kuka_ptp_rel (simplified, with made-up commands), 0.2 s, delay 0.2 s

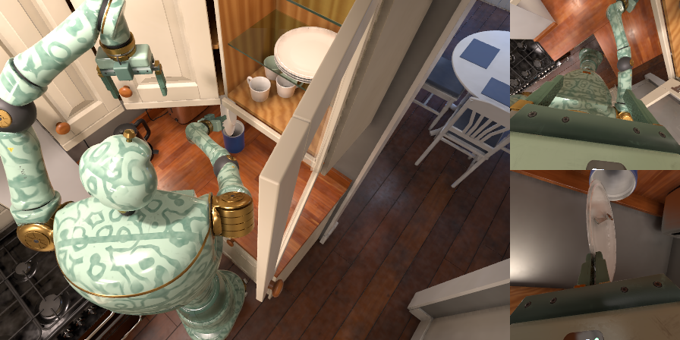R joints 51 -1 -61 37 134 77 -128, 662 -192 357, 73 -54 -43, 41 84 -35, 5. L joints 152 -2 -99 58 -90 147 -172, 285 -27 927, 0 0 -100, 0 -100 0, 110. Torso joints 758. Camera -296 -275 1503, 50 -4 -86, -7 -100 0

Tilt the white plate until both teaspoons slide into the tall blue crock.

R: PTP_REL {A1 -0.14, A2 0.05, A3 -0.04, A4 0.35, A5 -0.01, A6 0.19, A7 -0.50}
R: GRIP(0.0)
L: PTP_REL {A1 -0.01, A2 0.10, A3 0.04, A4 0.12, A5 0.01, A6 -0.04, A7 0.07}
